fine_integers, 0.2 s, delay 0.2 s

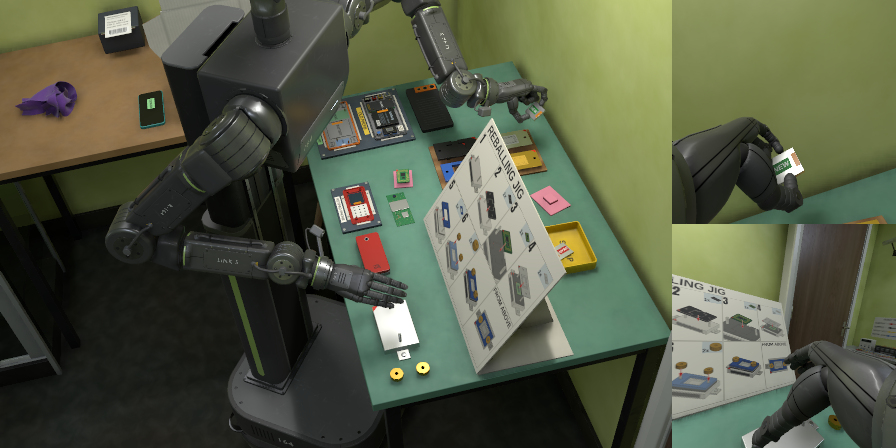R 302 -150 111, 52 50 -70, 85 -29 43, 81, tips 13 -10 103, 18 89 104, 3 90 105, -11 90 102, -24 88 86. L 439 431 120, 57 14 -81, -56 -65 -51, 18, tips 14 -18 91, 14 -59 92, 5 -38 52, -8 -35 47, -18 -35 43. Base. Camera 767 -1074 1404, -35 59 -73, 90 42 -10
30222,-14959,11145,-21767,-18374,-12056,8060,1252,-1035,10329,1775,8898,10428,330,8962,10528,-1055,8989,10218,-2363,8785,8576,43850,43056,11961,-24664,10451,-6905,1820,1362,-1780,9106,1392,-5942,9164,547,-3778,5250,-818,-3525,4698,-1841,-3513,4321,0,0,0

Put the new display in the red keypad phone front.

30271,-14980,11128,-21772,-18378,-12041,8060,1252,-1034,10330,1776,8898,10428,330,8961,10529,-1056,8989,10218,-2363,8785,8576,43917,43034,11912,-24665,10450,-6902,301,1387,-2559,8869,1503,-5155,8909,548,-3780,5242,-823,-3536,4673,-1797,-3435,4387,-2500,-3707,265
